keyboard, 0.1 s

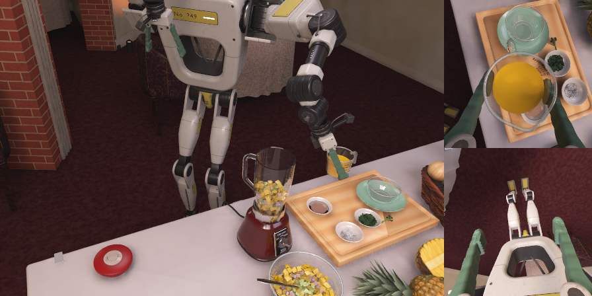R -193 482 1339, 11 95 28, -94 0 34, 124. L 427 754 1015, 50 87 0, 1 0 -100, 88. Camera 922, 2 56 83, 100 -3 0

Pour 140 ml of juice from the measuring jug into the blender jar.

L> a9 r19 s6 i1 e4 l1 x20
